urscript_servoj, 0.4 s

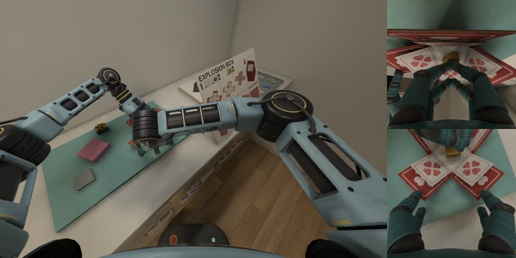R joints 92 -3 -95 94 -113 78 -14, 422 151 851, 39 18 -90, 42 -91 0, 105, tips 19 -61 131, 19 60 131, -19 61 131, -19 -61 131. L joints 77 44 -73 70 -66 91 5, 527 192 863, -20 -54 -82, 94 -35 0, 0, tips 19 4 130, 19 -5 130, -19 -5 130, -19 5 130. Torso joints 583. Base. Camera 130 1 1280, 66 0 -75, 0 -100 0
servoj([1.6084, -0.0547, -1.6608, 1.6379, -1.9718, 1.3543, -0.2423]) # right
rq_move(15) # right
set_thumb([0.019, -0.061, 0.131]) # right
set_index([0.019, 0.060, 0.131]) # right
set_middle([-0.019, 0.061, 0.131]) # right
set_ring([-0.019, -0.061, 0.131]) # right
servoj([1.3425, 0.7765, -1.2792, 1.2276, -1.1593, 1.5863, 0.0929]) # left
rq_move(255) # left
set_thumb([0.019, 0.004, 0.130]) # left
set_index([0.019, -0.005, 0.130]) # left
set_middle([-0.019, -0.005, 0.130]) # left
set_ring([-0.019, 0.005, 0.130]) # left
set_torso([0.583])
set_base([0.000, 0.000, 0.0000])

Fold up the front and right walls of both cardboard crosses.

servoj([1.6286, -0.0807, -1.6541, 1.5651, -2.0140, 1.3168, -0.2709]) # right
rq_move(13) # right
set_index([0.019, 0.061, 0.131]) # right
servoj([1.3349, 0.7739, -1.2810, 1.2213, -1.1592, 1.5820, 0.0845]) # left
set_thumb([0.019, -0.021, 0.112]) # left
set_index([0.019, 0.032, 0.100]) # left
set_middle([-0.019, 0.032, 0.100]) # left
set_ring([-0.019, -0.032, 0.100]) # left
set_base([0.000, 0.000, -0.0002])
